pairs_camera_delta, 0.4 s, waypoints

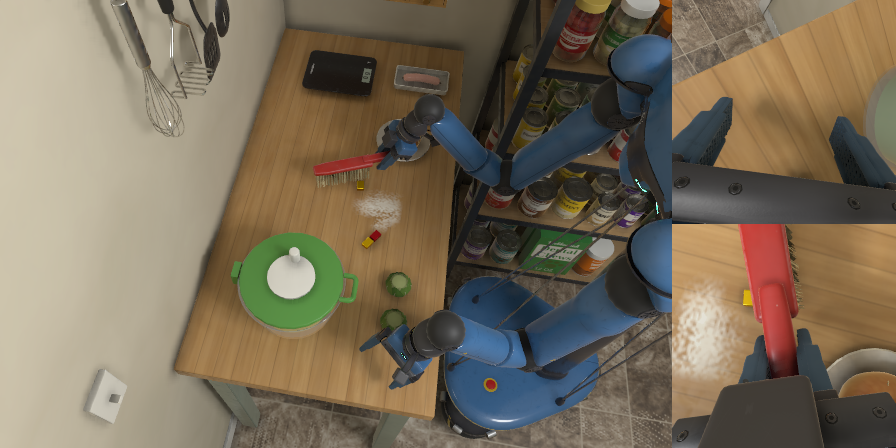R 124 -175 1491, -47 47 75, -24 -89 40, 26. L 101 314 1210, -50 48 72, -62 -78 8, 94. Camera 1275, 1 -50 -87

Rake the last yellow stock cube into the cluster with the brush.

R: position x=-4 y=-11 z=+6 rotation rx=+0.0 ry=+1.8 rz=+3.0 grip=-10 | L: position x=+0 y=+1 z=+0
